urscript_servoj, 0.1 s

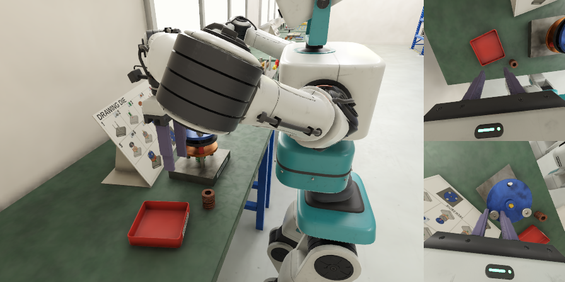R joints 112 19 -104 89 -69 85 22, 467 -59 1020, 0 0 -100, -69 72 0, 33. L joints 136 55 -118 119 117 -88 54, 365 239 1066, 0 0 -100, -6 -100 0, 54. Torso joints 368. Base. Camera 112 724 1394, 28 -84 -47, -96 -29 -5
servoj([1.9543, 0.3336, -1.8118, 1.5512, -1.2077, 1.4775, 0.3909]) # right
rq_move(190) # right
servoj([2.3758, 0.9552, -2.0572, 2.0853, 2.0493, -1.5373, 0.9466]) # left
rq_move(147) # left
set_torso([0.368])
set_base([0.000, 0.000, 0.0000])

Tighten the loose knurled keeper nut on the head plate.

servoj([1.9244, 0.3414, -1.7699, 1.5532, -1.2398, 1.5059, -0.0996]) # right
set_base([0.000, 0.000, -0.0001])
